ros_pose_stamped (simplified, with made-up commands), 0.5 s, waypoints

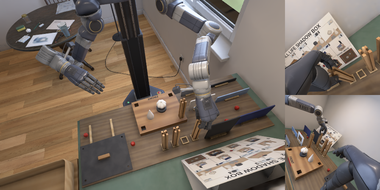R 410 -275 1156, 13 39 -91, 78 53 34, 96, tips 15 -12 123, 21 106 124, 4 106 125, -13 107 122, -28 104 102. L 701 128 1047, 0 0 -100, -100 1 0, 17, tips 15 -30 124, 25 -62 125, 6 -63 125, -10 -40 61, -21 -40 55. Base. Camera 953 -127 1708, -59 7 -80, 27 95 -12
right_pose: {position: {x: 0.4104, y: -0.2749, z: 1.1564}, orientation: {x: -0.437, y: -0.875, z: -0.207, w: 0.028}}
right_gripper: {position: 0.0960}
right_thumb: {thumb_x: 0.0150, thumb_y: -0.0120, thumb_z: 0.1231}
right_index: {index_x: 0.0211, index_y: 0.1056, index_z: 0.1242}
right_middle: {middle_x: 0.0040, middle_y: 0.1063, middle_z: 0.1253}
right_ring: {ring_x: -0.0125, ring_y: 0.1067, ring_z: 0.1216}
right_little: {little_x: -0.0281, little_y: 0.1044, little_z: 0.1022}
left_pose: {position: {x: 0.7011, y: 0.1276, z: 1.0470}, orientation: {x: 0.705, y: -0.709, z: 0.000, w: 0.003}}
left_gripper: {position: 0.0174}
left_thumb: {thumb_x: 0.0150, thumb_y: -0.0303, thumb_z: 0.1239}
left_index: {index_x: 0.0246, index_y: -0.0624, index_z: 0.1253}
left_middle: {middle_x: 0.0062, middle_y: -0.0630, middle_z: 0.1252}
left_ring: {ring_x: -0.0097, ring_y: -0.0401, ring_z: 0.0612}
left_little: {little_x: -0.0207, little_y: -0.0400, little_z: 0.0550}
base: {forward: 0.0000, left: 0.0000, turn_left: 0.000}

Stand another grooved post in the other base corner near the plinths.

right_pose: {position: {x: 0.4103, y: -0.2749, z: 1.1565}, orientation: {x: -0.437, y: -0.875, z: -0.206, w: 0.028}}
left_pose: {position: {x: 0.6951, y: 0.1278, z: 1.1460}, orientation: {x: 0.705, y: -0.709, z: 0.000, w: 0.016}}
left_gripper: {position: 0.0028}
left_thumb: {thumb_x: 0.0187, thumb_y: -0.0594, thumb_z: 0.1116}
left_index: {index_x: 0.0217, index_y: -0.0470, index_z: 0.1195}
left_middle: {middle_x: 0.0054, middle_y: -0.0485, middle_z: 0.1186}
left_ring: {ring_x: -0.0097, ring_y: -0.0405, ring_z: 0.0578}
left_little: {little_x: -0.0211, little_y: -0.0407, little_z: 0.0522}
base: {forward: -0.0002, left: -0.0002, turn_left: 0.000}
